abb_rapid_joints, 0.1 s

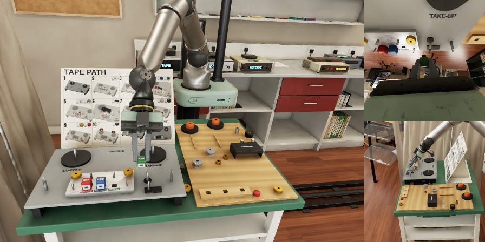R joints 28 45 -1 85 54 21 101, 705 -297 131, 64 -4 -77, -4 100 -8, 21. Torso joints 577. Base. Camera 1234 -292 509, -88 17 -45, 16 99 5
MoveAbsJ [28.4,45.4,-0.9,85.0,54.2,20.6,100.5], vmax, fine, tool0;
g_MoveTo 20.8;
Set_torso [576.9];
Set_base [0.0,0.0,0.0];

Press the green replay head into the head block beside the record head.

MoveAbsJ [43.5,50.5,16.0,82.6,64.6,16.1,82.0], vmax, fine, tool0;
g_MoveTo 10.4;
Set_base [0.0,-0.1,0.0];
